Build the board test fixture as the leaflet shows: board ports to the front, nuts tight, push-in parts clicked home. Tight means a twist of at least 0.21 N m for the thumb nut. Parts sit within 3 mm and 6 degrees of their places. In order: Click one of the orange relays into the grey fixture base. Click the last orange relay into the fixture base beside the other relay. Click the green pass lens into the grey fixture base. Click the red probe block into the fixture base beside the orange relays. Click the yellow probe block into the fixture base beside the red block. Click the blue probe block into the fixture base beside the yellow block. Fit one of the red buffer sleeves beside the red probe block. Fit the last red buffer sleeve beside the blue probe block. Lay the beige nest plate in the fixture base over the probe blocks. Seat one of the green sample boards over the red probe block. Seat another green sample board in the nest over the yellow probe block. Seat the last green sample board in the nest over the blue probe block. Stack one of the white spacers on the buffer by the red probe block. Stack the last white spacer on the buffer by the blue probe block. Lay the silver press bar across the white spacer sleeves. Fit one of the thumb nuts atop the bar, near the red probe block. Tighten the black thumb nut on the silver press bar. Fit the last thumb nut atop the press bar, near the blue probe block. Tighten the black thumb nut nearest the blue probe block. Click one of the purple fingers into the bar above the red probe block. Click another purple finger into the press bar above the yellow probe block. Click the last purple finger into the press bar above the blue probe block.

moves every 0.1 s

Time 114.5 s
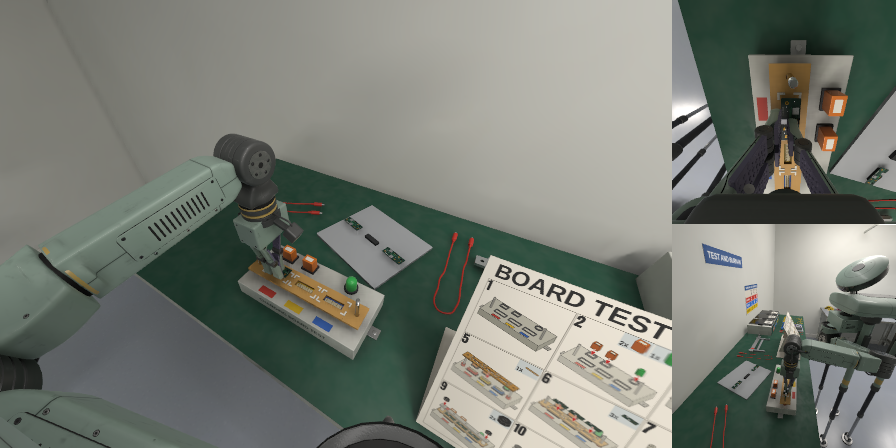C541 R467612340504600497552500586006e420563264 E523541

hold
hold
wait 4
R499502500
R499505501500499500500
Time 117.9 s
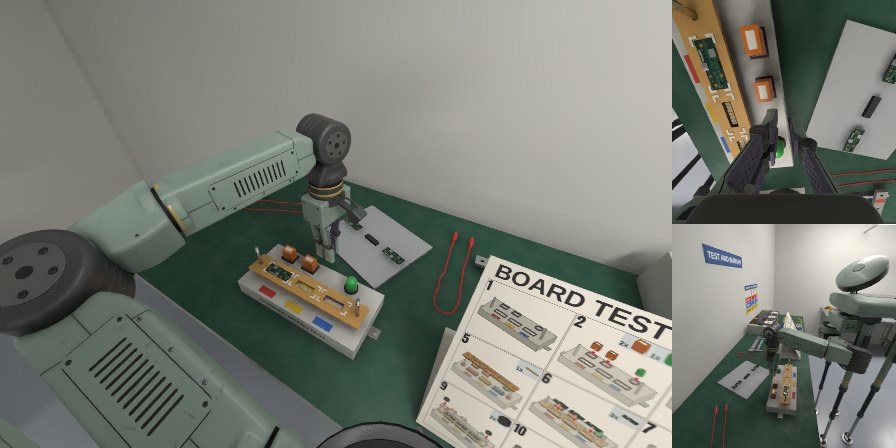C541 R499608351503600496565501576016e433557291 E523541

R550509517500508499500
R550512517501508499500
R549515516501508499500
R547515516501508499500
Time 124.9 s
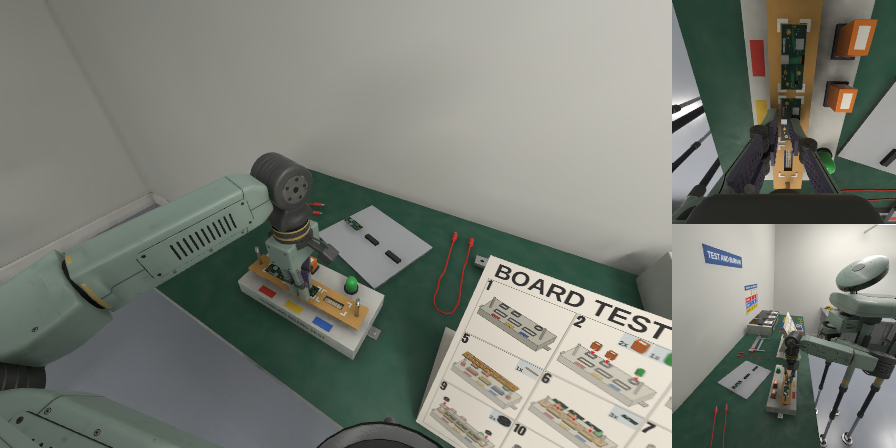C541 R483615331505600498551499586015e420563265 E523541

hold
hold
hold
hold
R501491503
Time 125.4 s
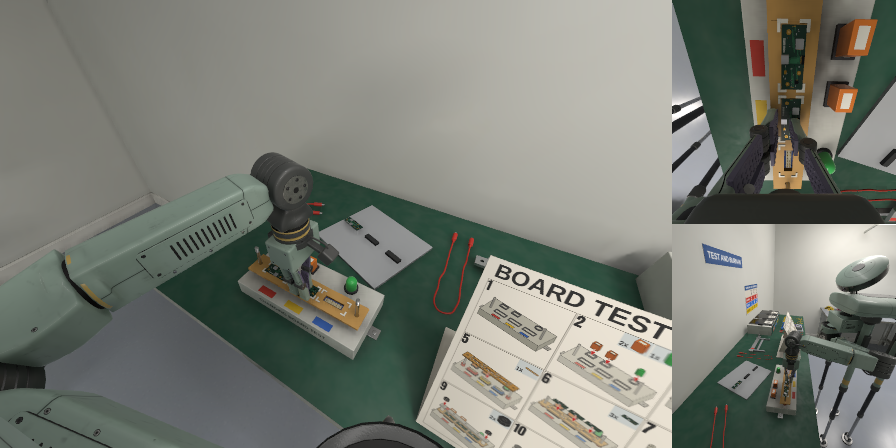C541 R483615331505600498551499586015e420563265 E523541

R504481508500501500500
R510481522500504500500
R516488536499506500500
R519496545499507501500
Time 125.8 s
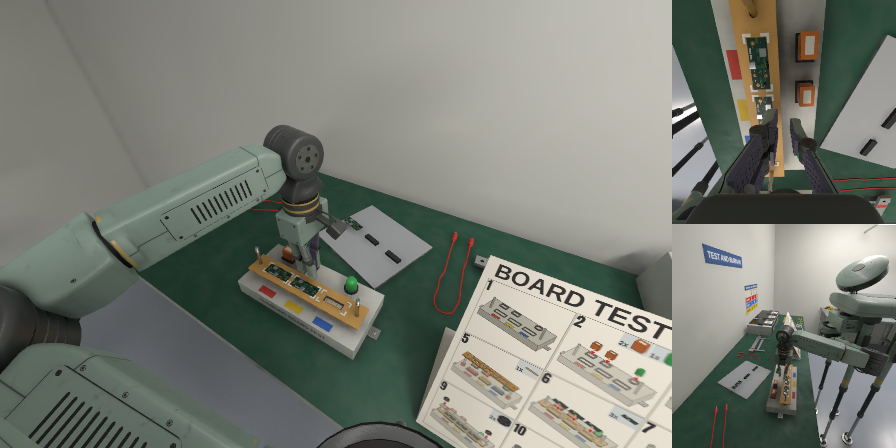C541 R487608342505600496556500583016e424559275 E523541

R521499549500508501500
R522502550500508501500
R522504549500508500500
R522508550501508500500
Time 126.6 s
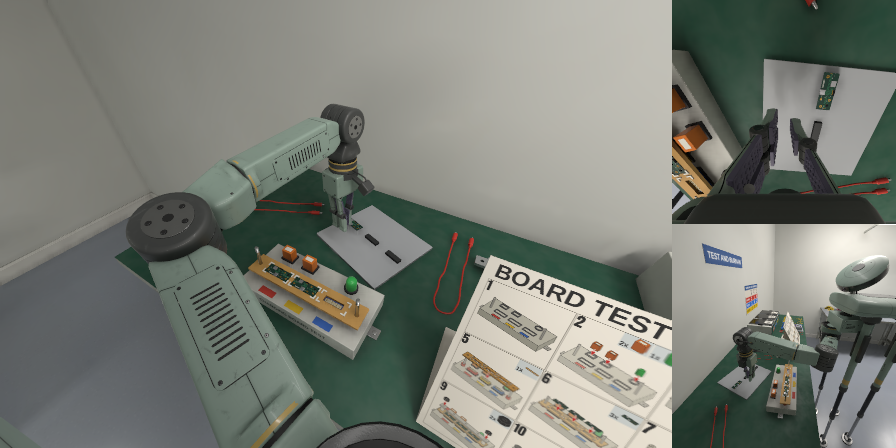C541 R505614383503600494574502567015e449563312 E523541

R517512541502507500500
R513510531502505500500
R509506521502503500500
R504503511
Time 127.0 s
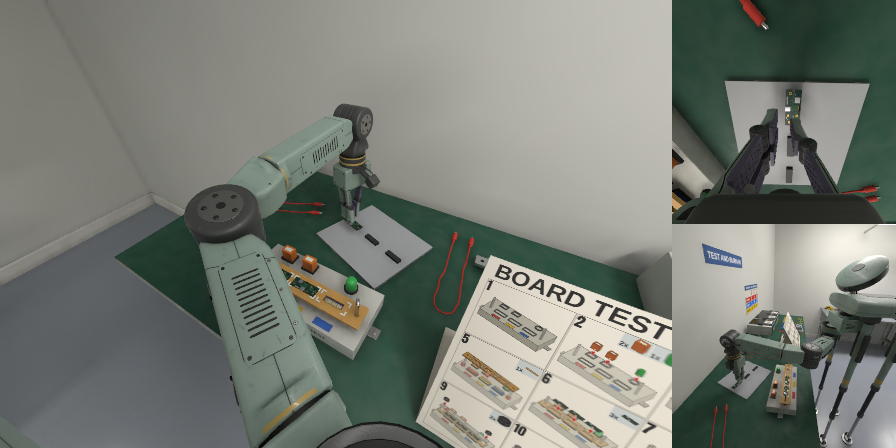C541 R511618395503600495578501562016e461566321 E523541

R501501504501501500500
hold
hold
hold
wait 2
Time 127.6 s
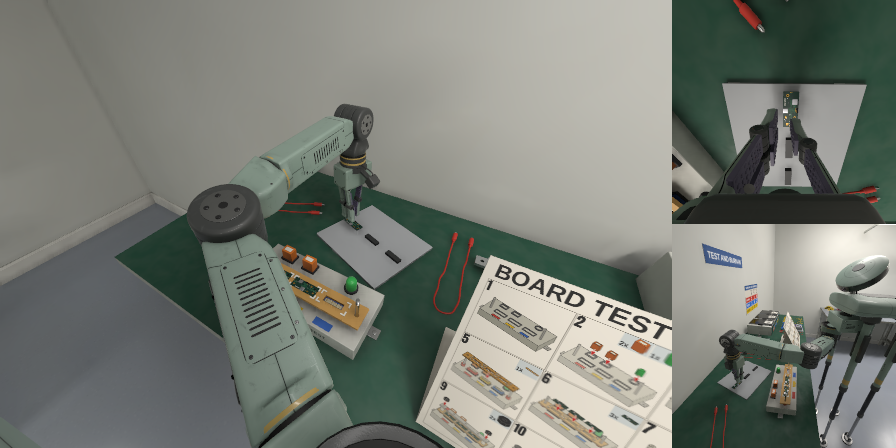C541 R511618395503600496579500562016e461566321 E523541

R500510500
R501520501
R501524501
R501519501
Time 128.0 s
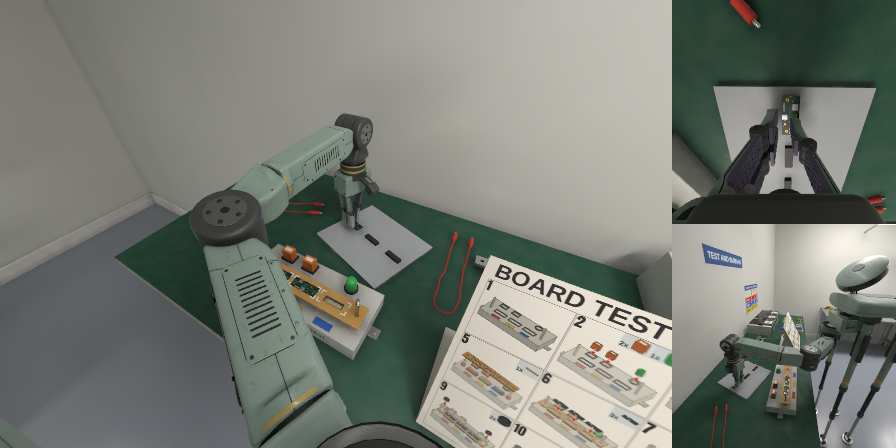C541 R511624395503600496579500562016e461569321 E523541

R500511500
hold
hold
R500502500500500500485
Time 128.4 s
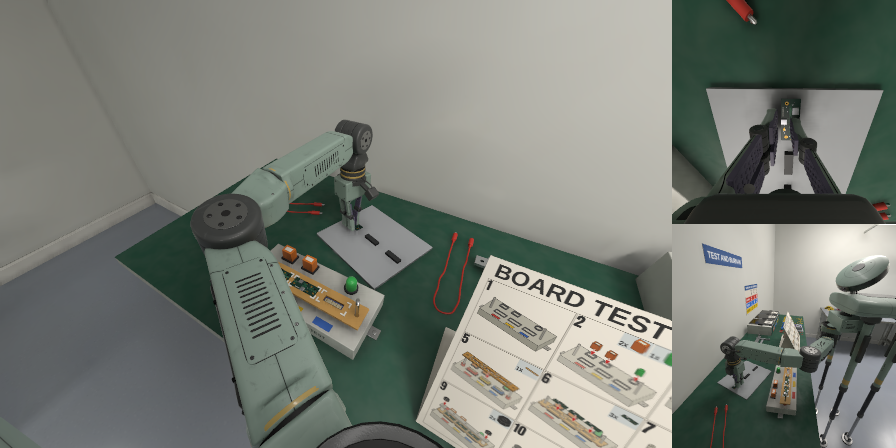C541 R511626395503600496579500562015e461570322 E523541

hold
hold
hold
hold
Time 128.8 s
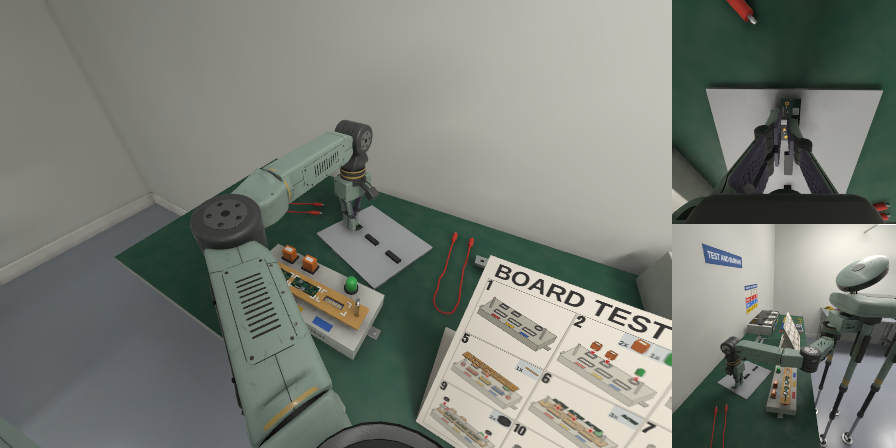C541 R511626396503600496579500562007e461570322 E523541

hold
hold
hold
hold
hold
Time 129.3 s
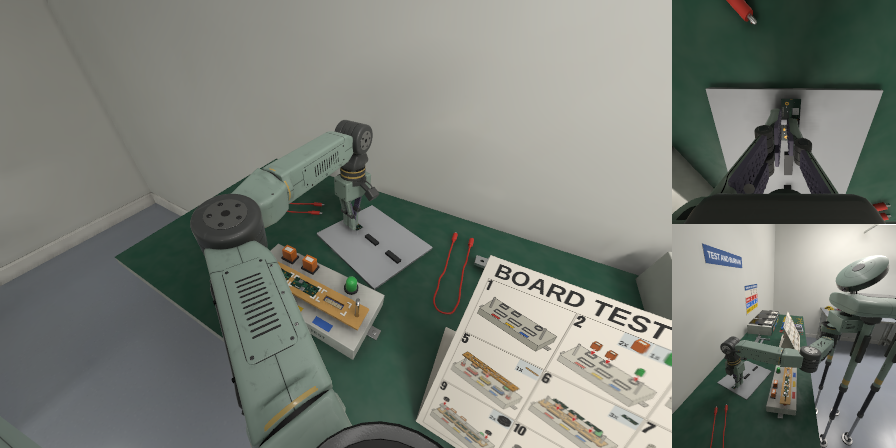C541 R511627396503600496579500562006e461570322 E523541

R499491495
R498481488499499500500
R495476475500497500500
R493477462500494500500
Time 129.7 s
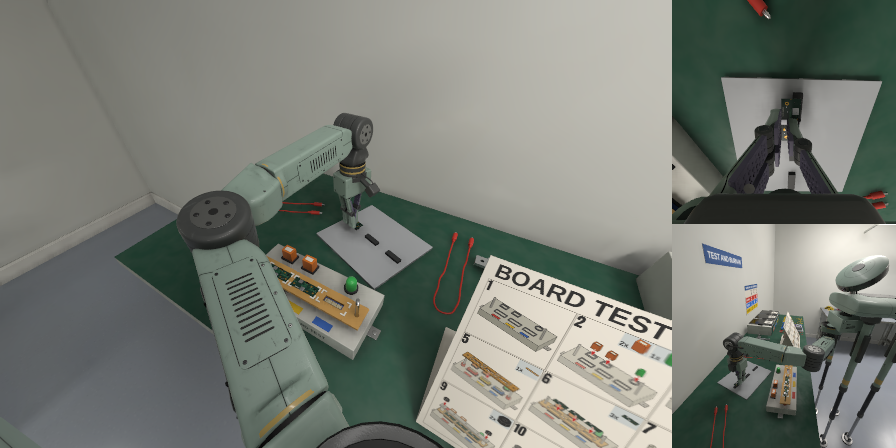C541 R510620390503600497577500563006e456567318 E523541

R491481455499493500500
R491482451499493499500
R491483450499493500500
R491483449499493500500
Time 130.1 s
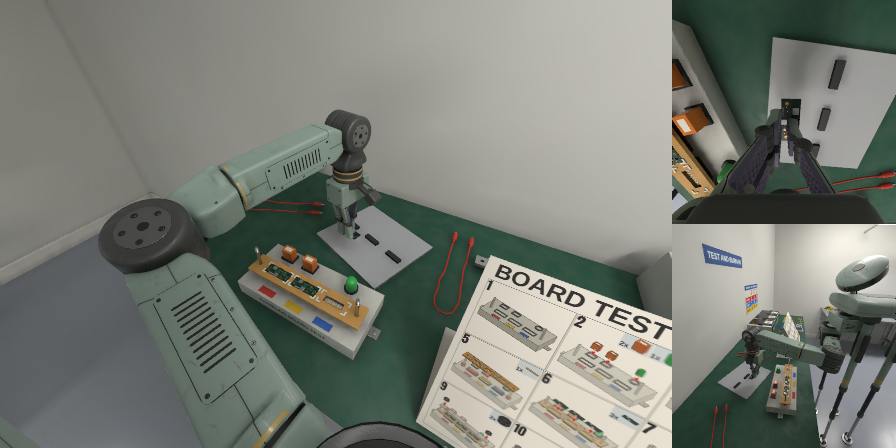C541 R506613370503600498571499571006e443562306 E523541

R491484451498493500500e477486468
R491484450498493500500
R491483449499493500500
R491483449499493499500
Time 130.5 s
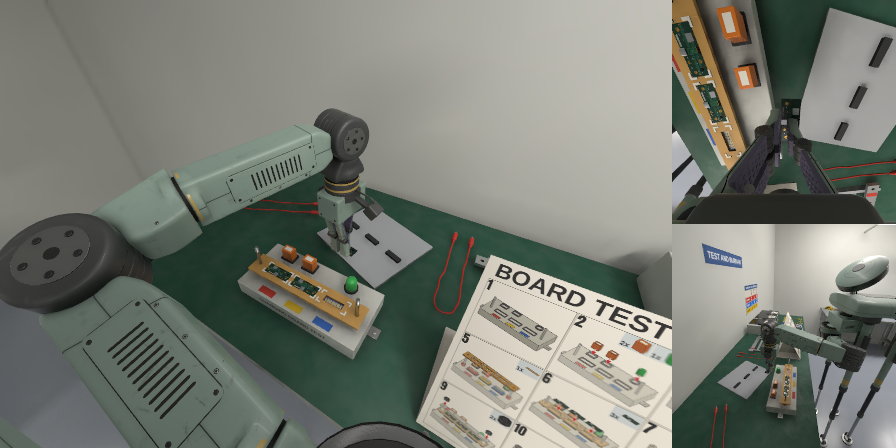C541 R503605349503600498563499578006e433556291 E523541

R491483451498493499500
R491485451498493500500
R492493454499493500500
R493504461499494500500
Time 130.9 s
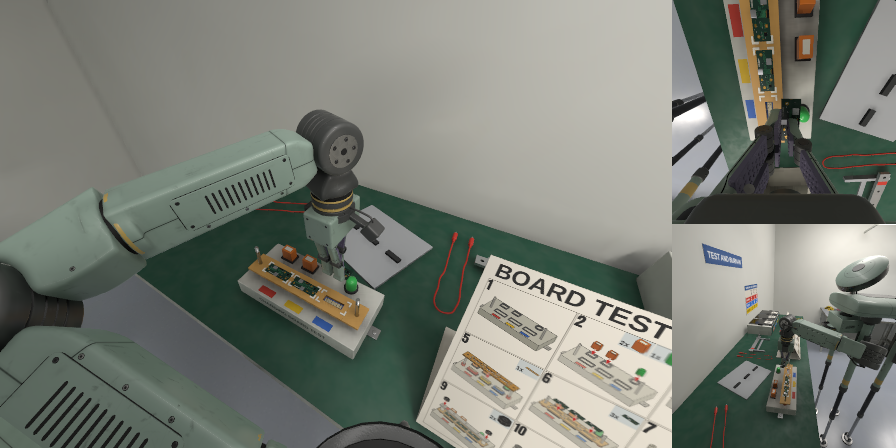C541 R499600329504600499555499584006e426553275 E523541

R496518476
R498528489e494510492
R500527497499499500500
R500520499
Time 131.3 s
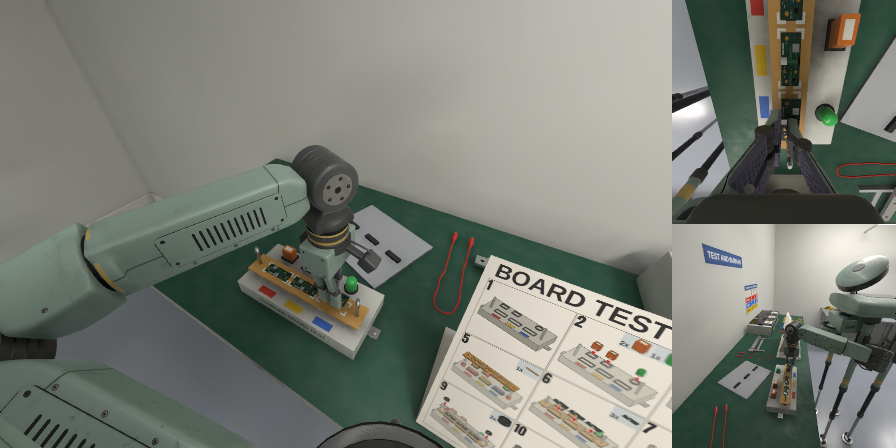C541 R498610322504600497552500586006e423557270 E523541

R500511500
hold
hold
hold
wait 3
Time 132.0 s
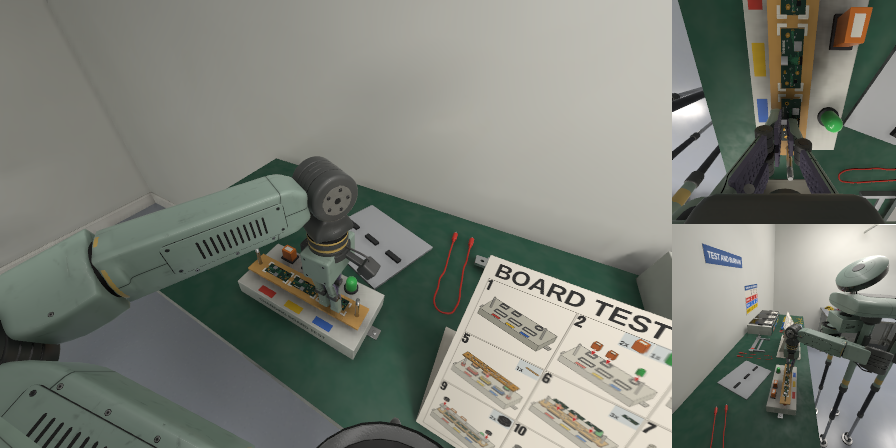C541 R498612322504600497552500586006e423558270 E523541

R500503500
R499506501
R500506501500499500500
R500505500
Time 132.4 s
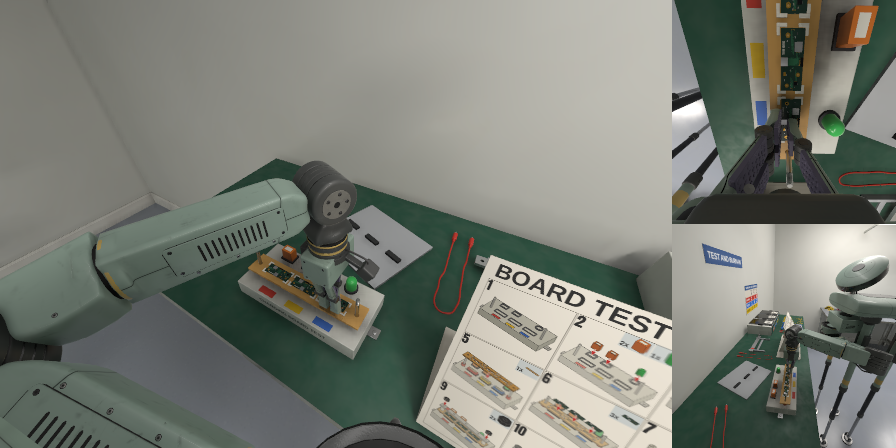C541 R498614322504600497551500586006e423559270 E523541

R500503497
R500503495
hold
R500502499
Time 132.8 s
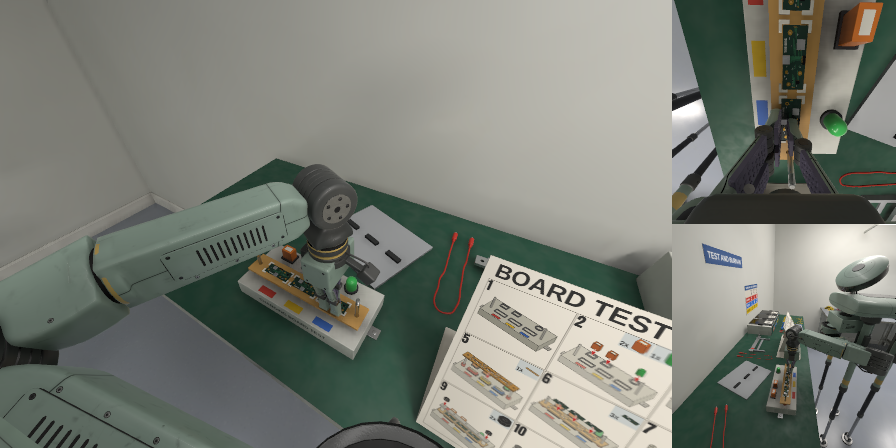C541 R498615321504600498551500586006e422559269 E523541

R500502500
hold
hold
hold
R500501500500500500510
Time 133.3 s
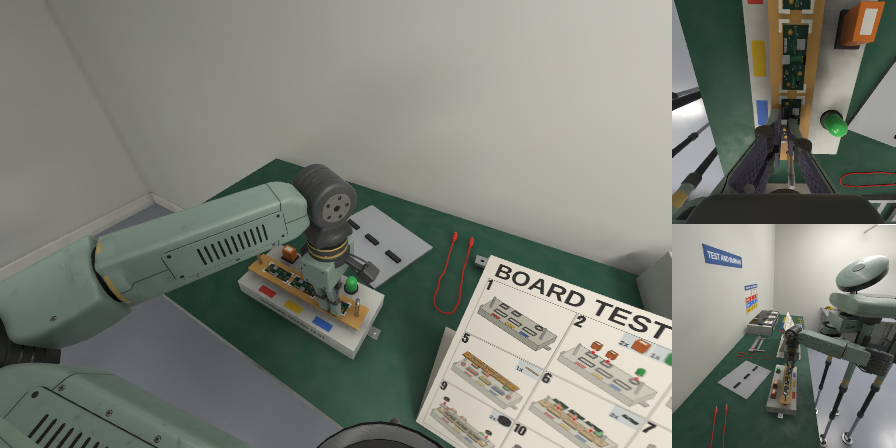C541 R498615322504600497551500586006e422559270 E523541

R500501500500500500509
hold
hold
hold
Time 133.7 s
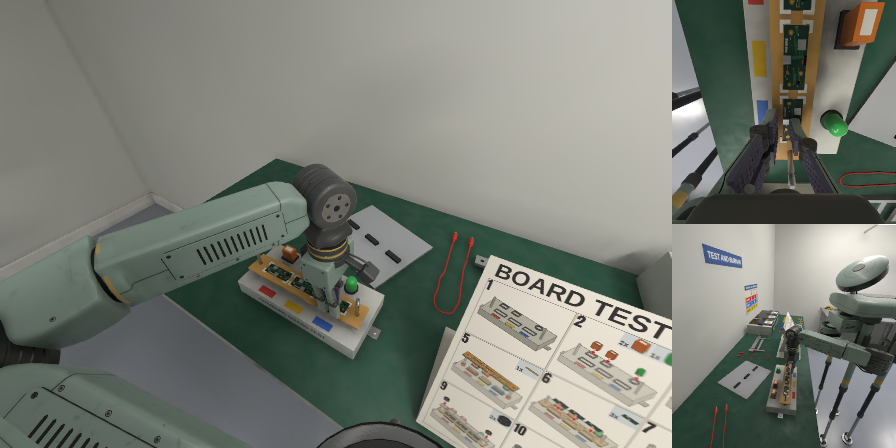C541 R498615321504600498551500586015e422559270 E523541

hold
R500491500
R500479500
R500470500
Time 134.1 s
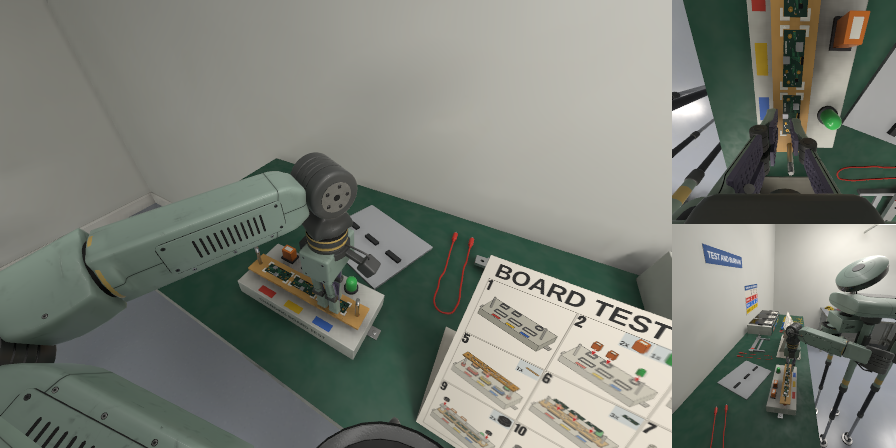C541 R498609321504600498551500586016e423558269 E523541

R500467499500500500506
R500465497500501500500
R500465494500501500517
R500472491
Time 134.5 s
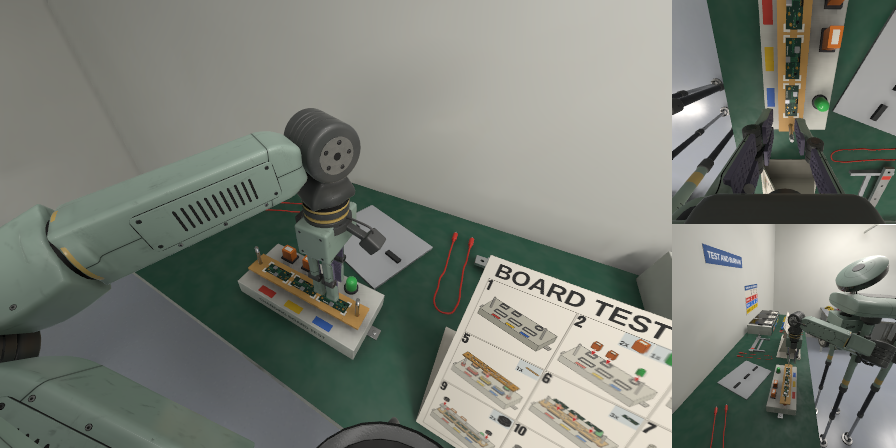C541 R498594320504600498552499586031e424552268 E523541

R500481490499501500500
R500491493
hold
hold
R500500500
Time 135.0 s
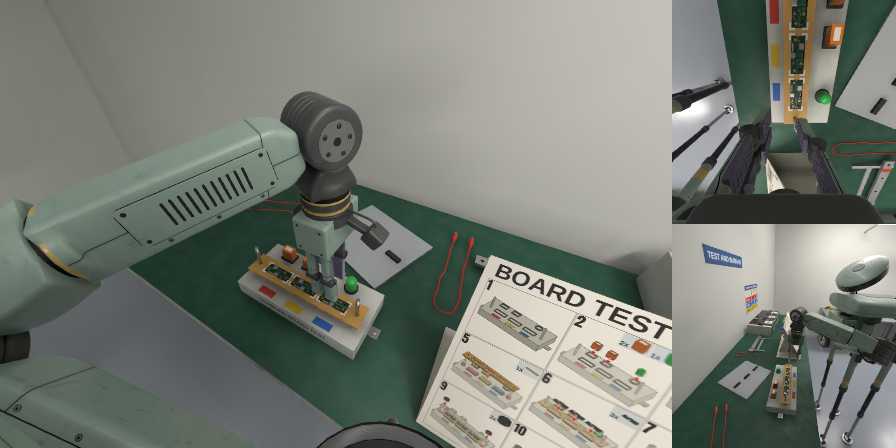C541 R498591317504600497552500585033e424550266 E523541

B499500499
B496496493
B490490482
B483483469
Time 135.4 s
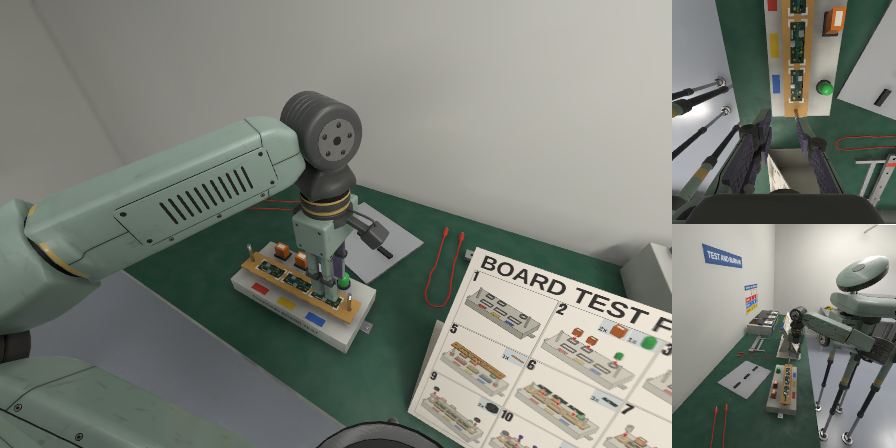C542 R498591317504600497552500585033e423550267 E523541

B476478456
B469472444
B465468436
B462465431
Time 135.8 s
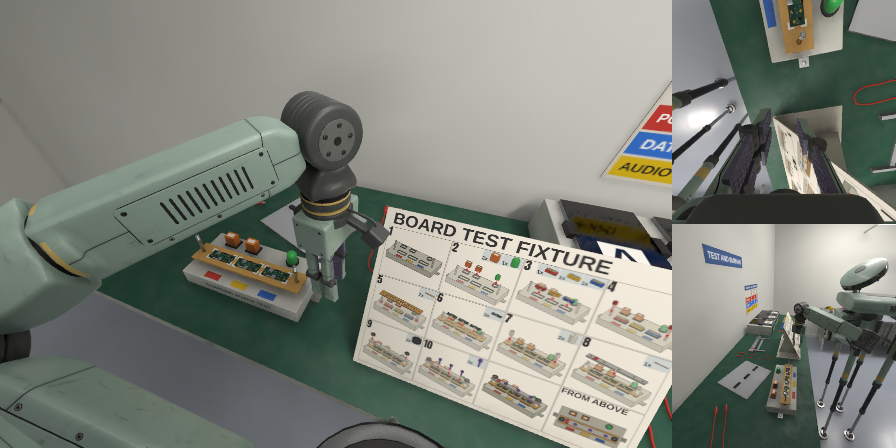C541 R498591317504600497552500585033e421550268 E523541

B459464427
B457463425
B459464427
B461465429
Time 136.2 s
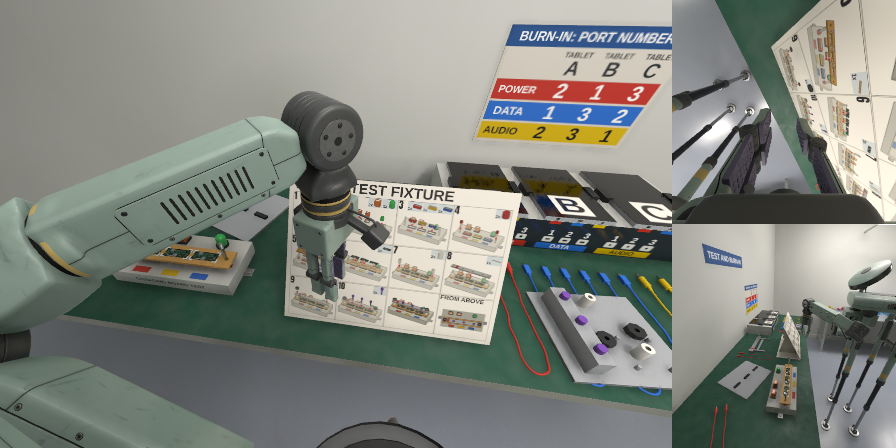C541 R498591317504600497552500585033e421550268 E523541

B466469437
B469472444
B475477454
B482483466
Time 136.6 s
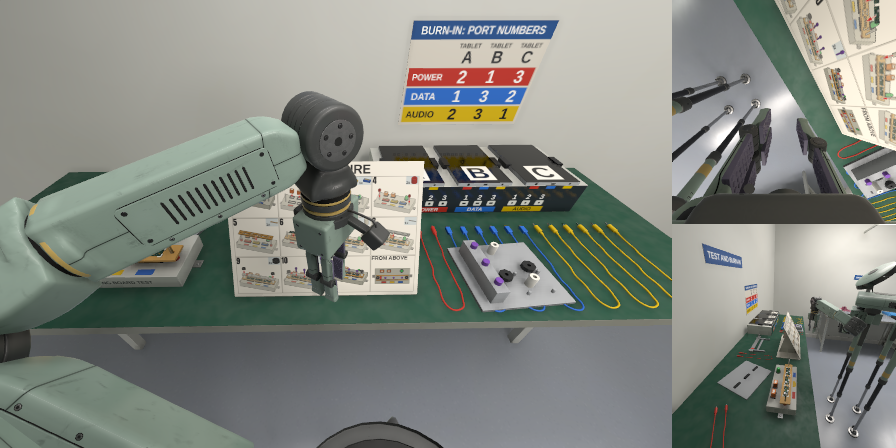C541 R498591317504600497552500585033e423550268 E523541

B490490480
hold
hold
hold
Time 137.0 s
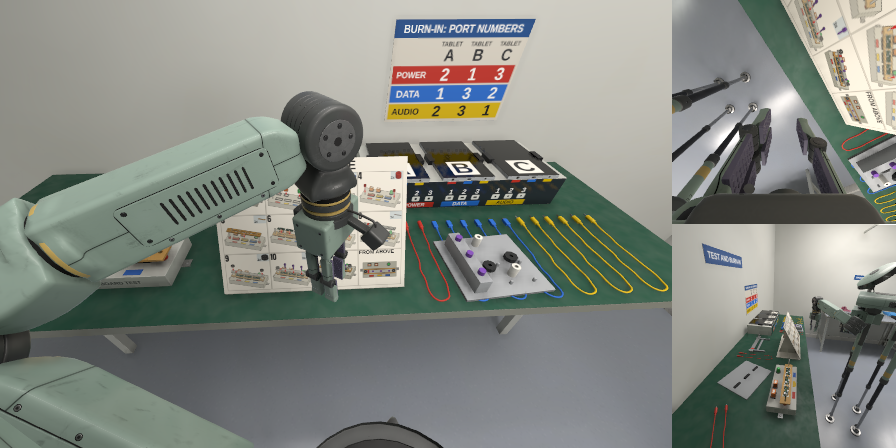C541 R498591317504600497552500585033e425550266 E523541

hold
hold
hold
hold
R511502507
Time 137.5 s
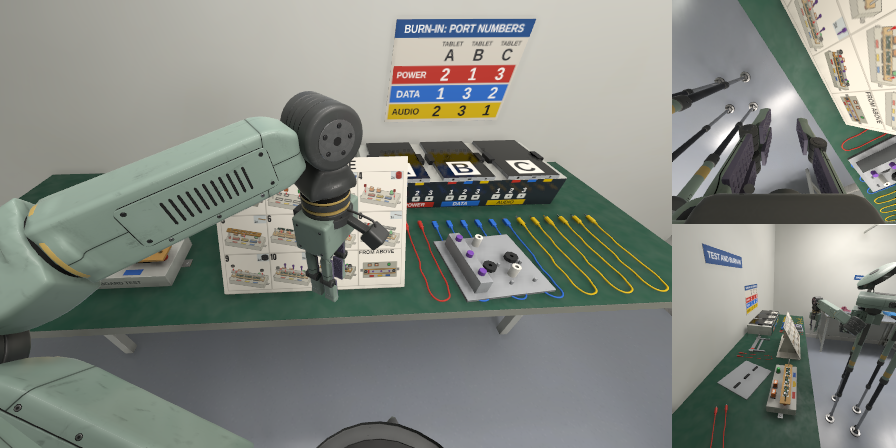C541 R498591317504600497552500585033e424550267 E523541

R524505515
R536508522
R543509526501500501500
R548509529e531500557
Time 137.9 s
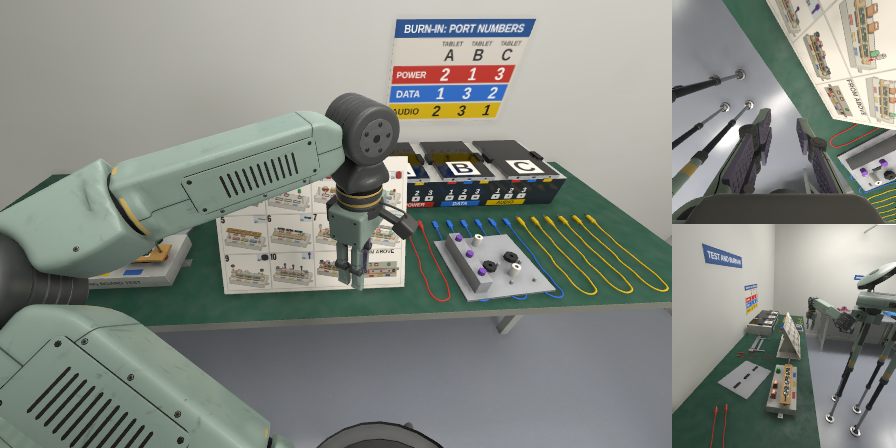C541 R511594326503600497552501585033e432546282 E523541

R549510530e534506557
R548511530
R549510530501500500500
R549510530e542511546
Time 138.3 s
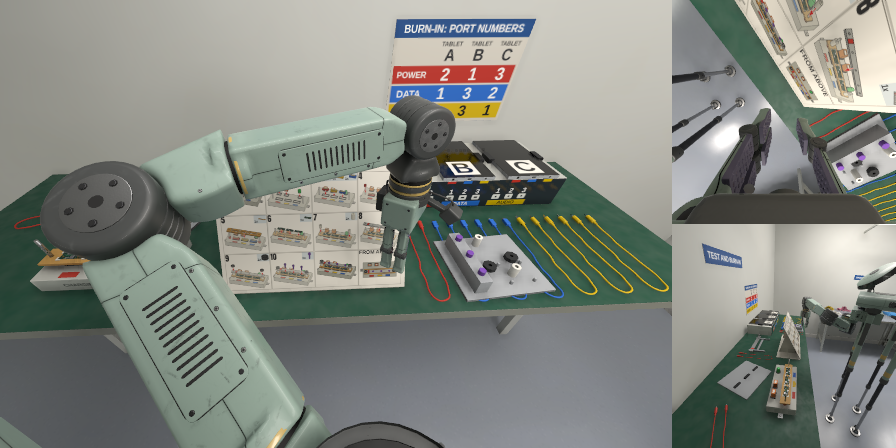C541 R532598338502600497552501585033e448546304 E523541

R549510530502500500500e543516543
R548511530
R548510529
R549509530501501500500
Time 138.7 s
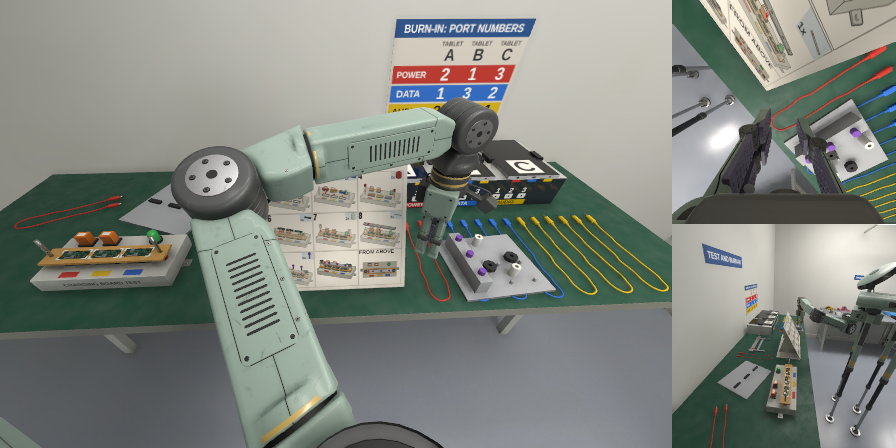C541 R552602351502600498552501585033e467551320 E523541

R549510531
R547510530502500500500
R548510529502500500500
R549510530
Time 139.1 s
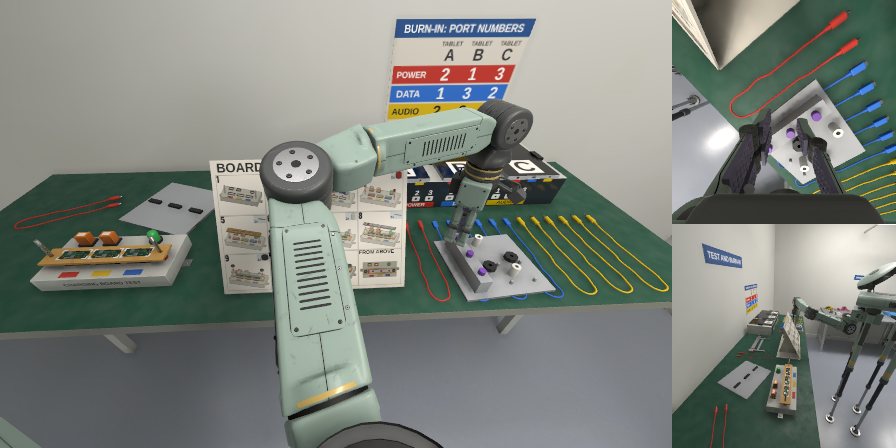C541 R572606363501600498553501585033e489553329 E523541

R548511530501500500500
R544513528
R540516525502500500500
R527519518
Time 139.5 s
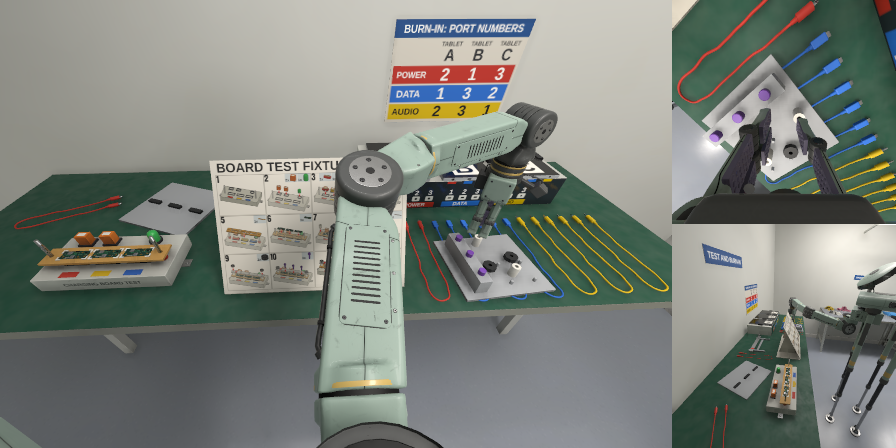C541 R591612375500600498553502585033e513559332 E523541

R514518509
R504512504
R501504501
hold
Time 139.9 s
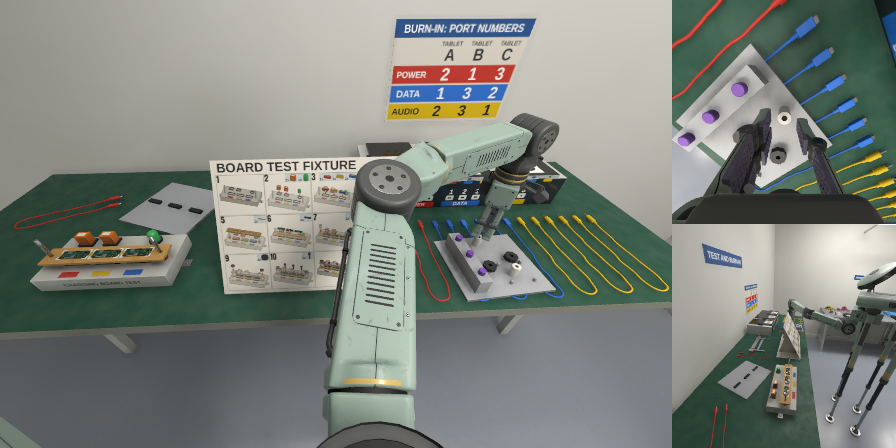C541 R595617377500600500553500585033e517562332 E523541

hold
hold
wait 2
R500500501
hold
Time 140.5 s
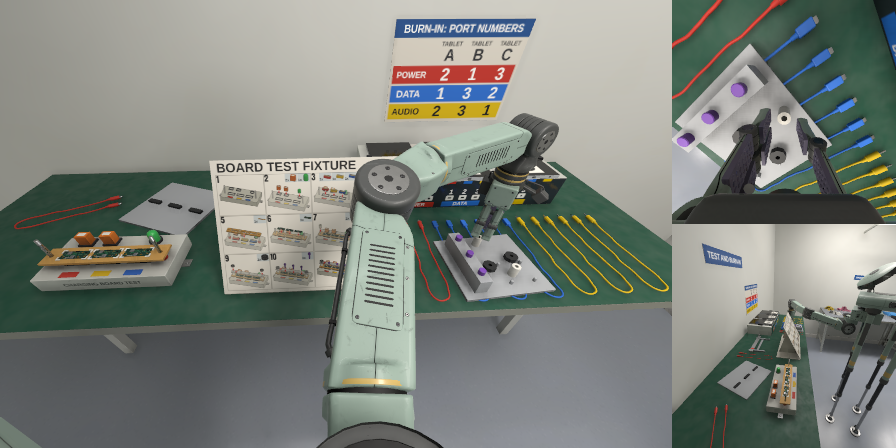C541 R595617378500600500553500585033e517562332 E523541

hold
R500500500
hold
R500501500
R500509500
R499518500
R499521500
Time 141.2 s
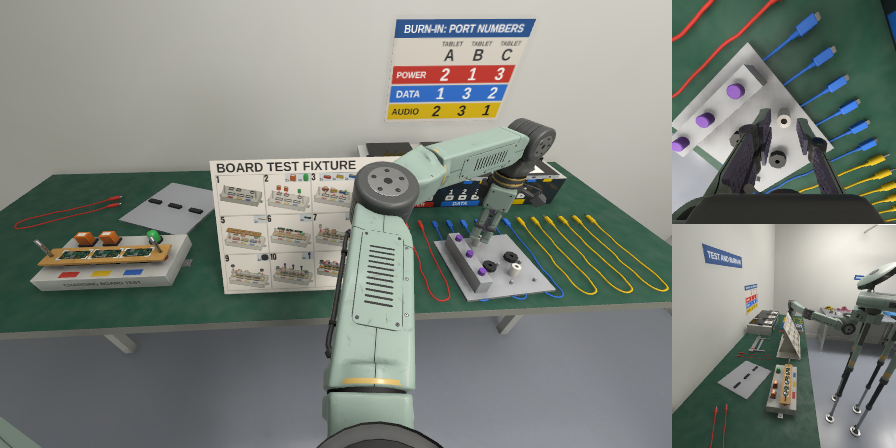C541 R595620378500600500553500585033e517563332 E523541

R499518500
R500510500
hold
hold
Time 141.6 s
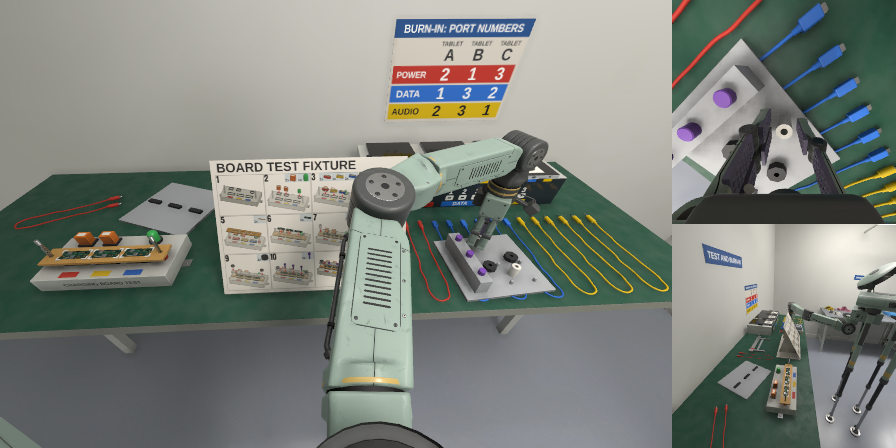C541 R595625378500600500553500585033e516566333 E523541

R500500500500500500467
hold
hold
hold
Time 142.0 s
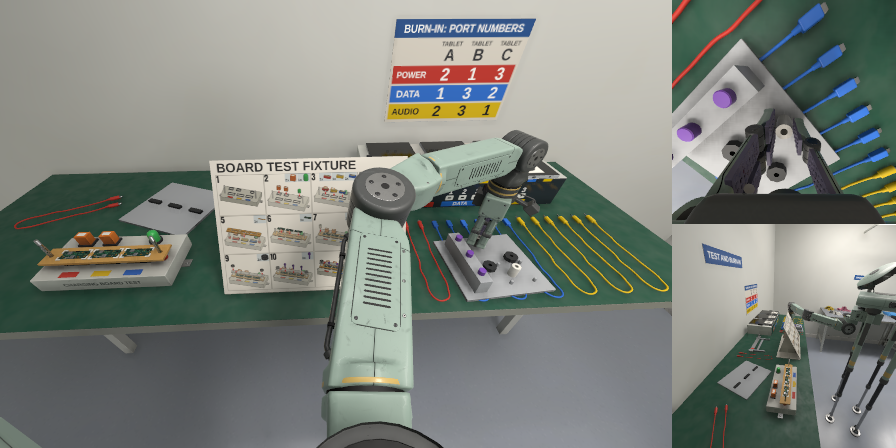C541 R595625378500600500553500585019e516566333 E523541

hold
hold
hold
hold
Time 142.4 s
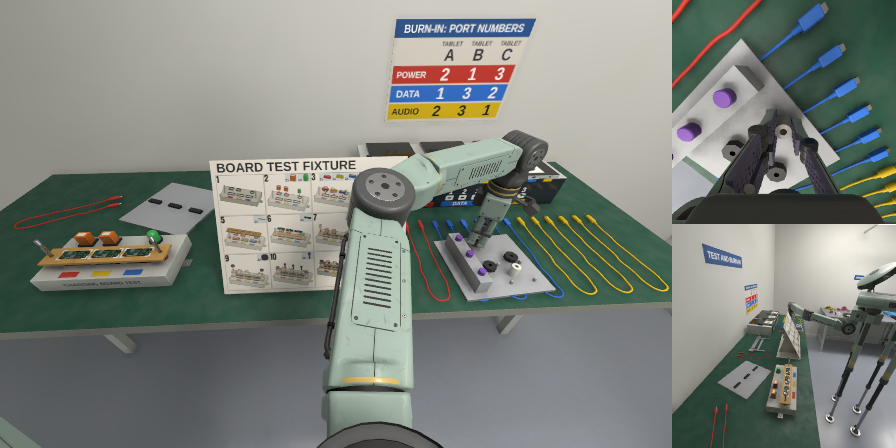C541 R595625378500600500553500585017e516566333 E523541

hold
hold
R500490500
R500480500
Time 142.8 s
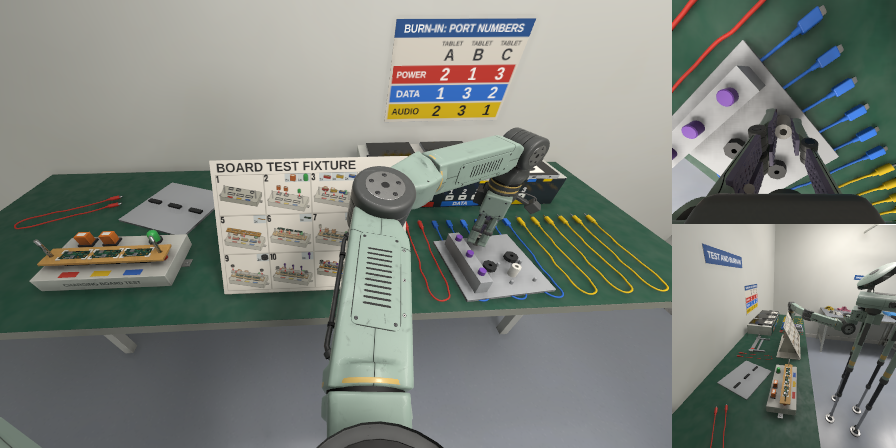C542 R594623378500600500553500585017e516565332 E523541

R500472500
R499470501
R495465506500499500500
R491463510
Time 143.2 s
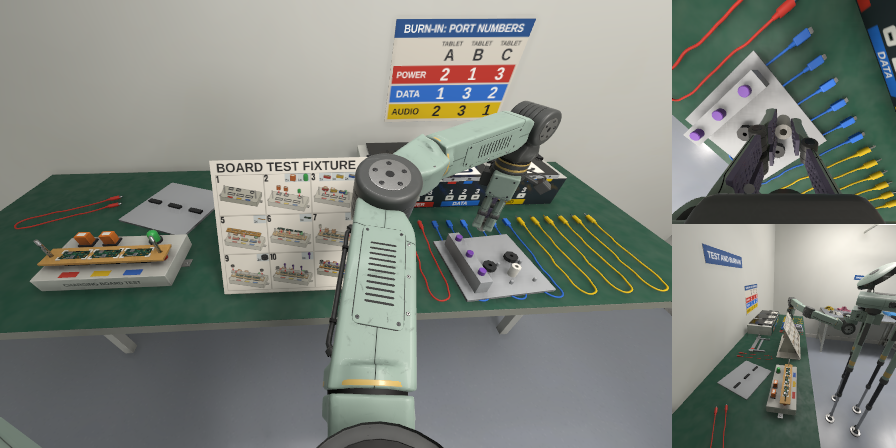C541 R593609379500600500552500585017e517559331 E523541

R487463514500498500500
R486466515
R489474512
R493482508500499500500
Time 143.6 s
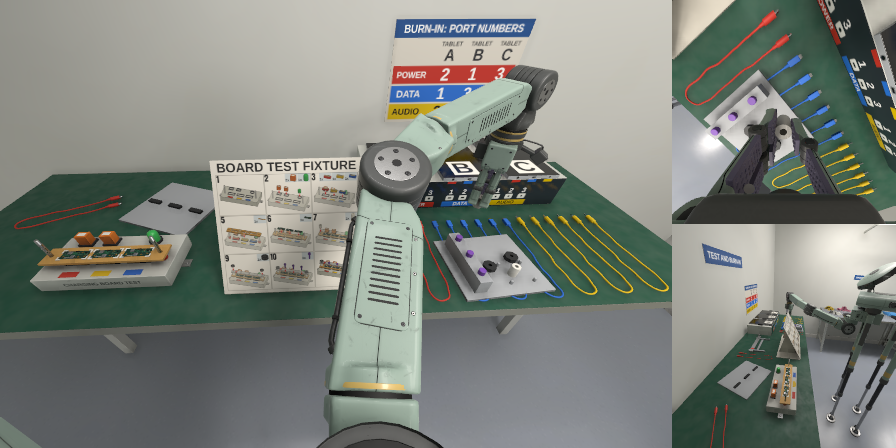C541 R588596385500600500551500586017e519554329 E523541

R497492504
R499498501
hold
hold
B500501502
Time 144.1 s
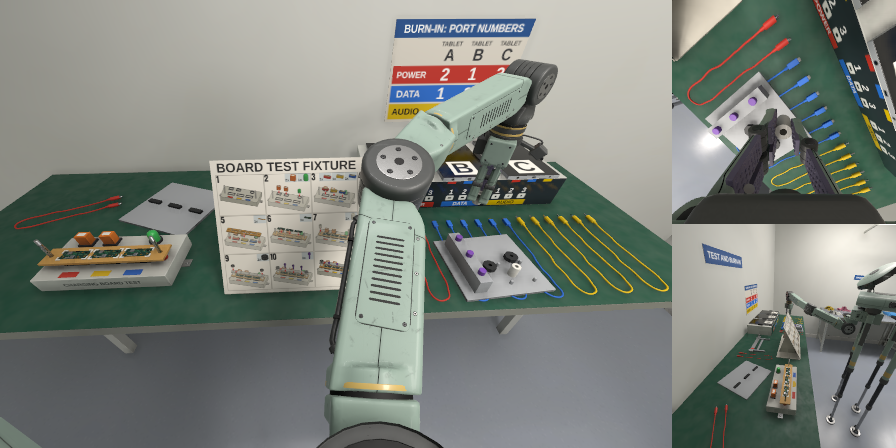C541 R588595385500600500550500586017e519553329 E523541

B499503508
B498506517
B497509526
B496512535
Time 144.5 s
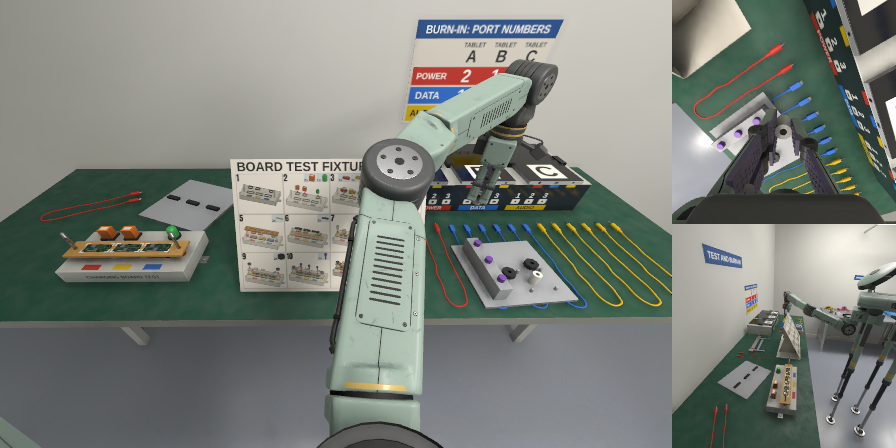C541 R588595385500600500550500586017e522553328 E523541

B495515544
B494518551
B493521558
B492522563
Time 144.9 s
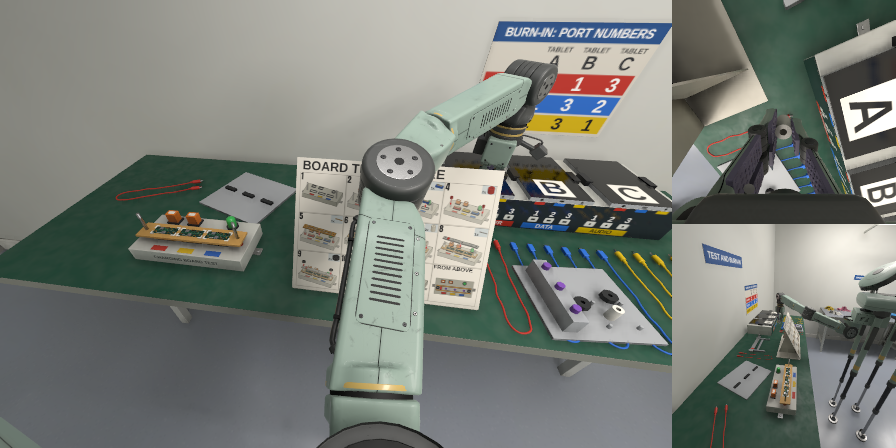C541 R588595385500600500550500586017e524553328 E523541

B491524568
B490525574
B489527578
B489527579
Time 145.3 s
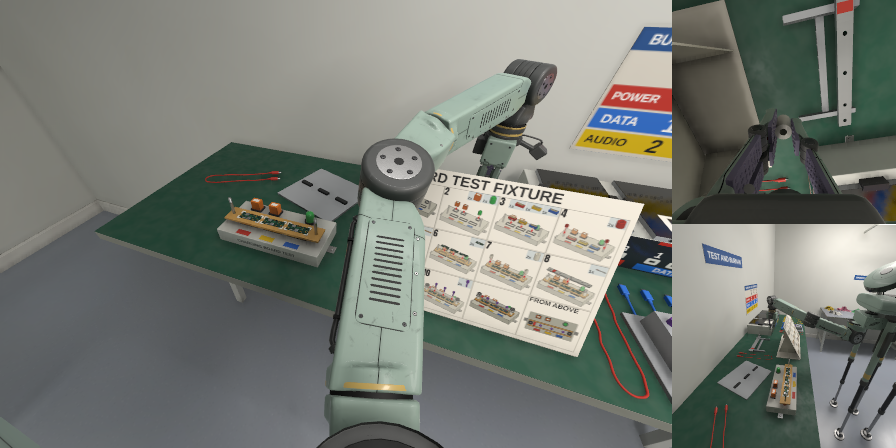C542 R588595385500600500550500586017e525553328 E523541

B489528582
B490528581
B489528582
B489527579
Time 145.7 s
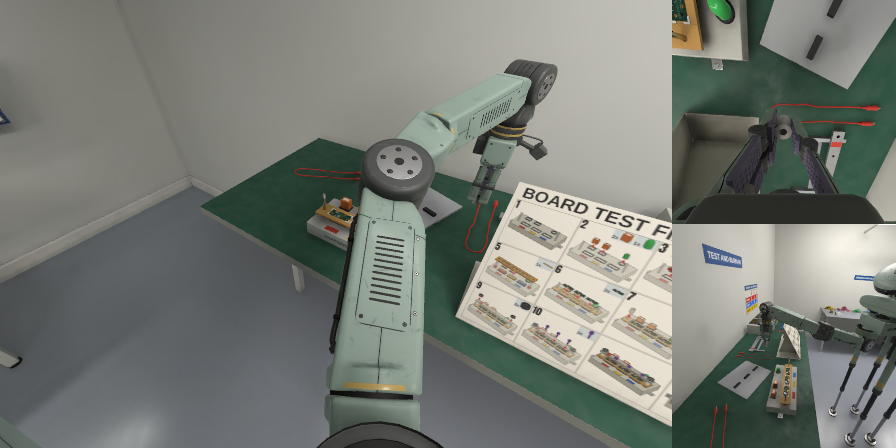C542 R588595385501600499550500586017e525553328 E523541

B490526576
B491525574
B491524570
B492522563
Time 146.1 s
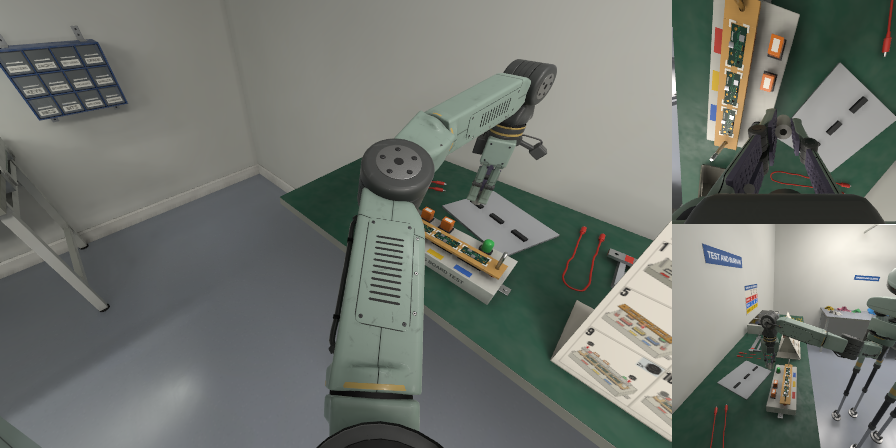C542 R588595385501600499550500586017e524553328 E523541

R501499499 B493520557
B494517550
B495515542
B496512533
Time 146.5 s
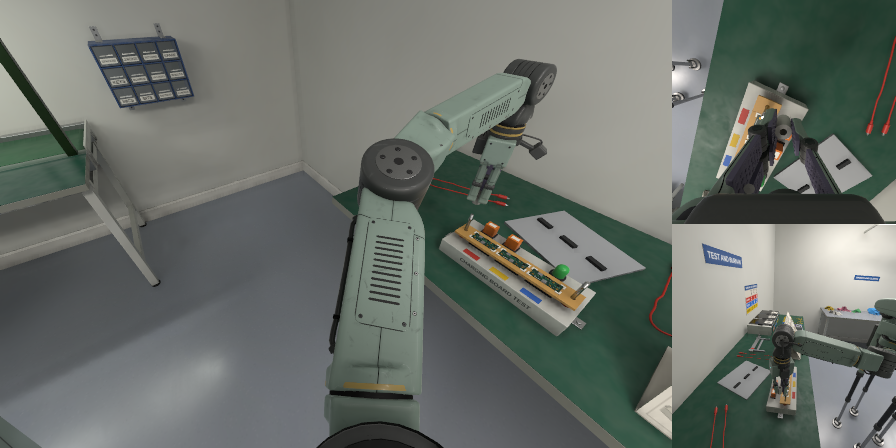C541 R588595385501600500550500586017e522553328 E523541

B497509525
B498505517
hold
hold
